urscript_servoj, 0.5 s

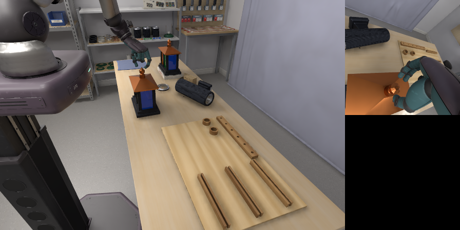R joints -63 52 19 91 119 -64 -41, 286 448 248, 0 0 -100, 92 -38 0, 38, tips 14 20 124, 23 73 125, 6 73 125, -10 40 65, -21 39 59. Torso joints 843. Base. Camera 367 -487 578, 7 82 -56, 100 -8 1
servoj([-1.0964, 0.9161, 0.3355, 1.5860, 2.0784, -1.1196, -0.7097])
rq_move(154)
set_thumb([0.014, 0.020, 0.124])
set_index([0.023, 0.073, 0.125])
set_middle([0.006, 0.073, 0.125])
set_ring([-0.010, 0.040, 0.065])
set_little([-0.021, 0.039, 0.059])
set_torso([0.843])
set_base([0.000, 0.000, 0.0000])

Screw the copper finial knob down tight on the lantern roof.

servoj([-1.0533, 0.7270, 0.3976, 1.5877, 2.1762, -1.2464, -0.8633])
rq_move(155)
set_thumb([0.015, 0.020, 0.124])
set_ring([-0.010, 0.040, 0.066])
set_little([-0.021, 0.039, 0.060])
